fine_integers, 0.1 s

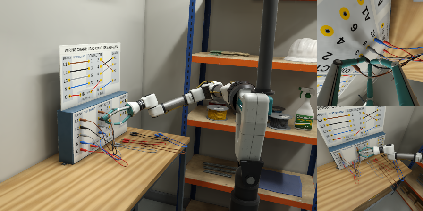R 713 -348 1031, 74 61 -28, -67 72 -19, 12, tips 0 -23 200, 6 4 198, -6 3 198. Base. Camera 269 1229 1525, 10 -97 -24, -99 -11 5
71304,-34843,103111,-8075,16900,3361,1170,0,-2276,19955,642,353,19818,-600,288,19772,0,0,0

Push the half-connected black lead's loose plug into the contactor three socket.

71804,-34872,103038,-8096,16907,3389,0,0,-1950,19940,33,52,19622,-34,44,19569,13,3,-1
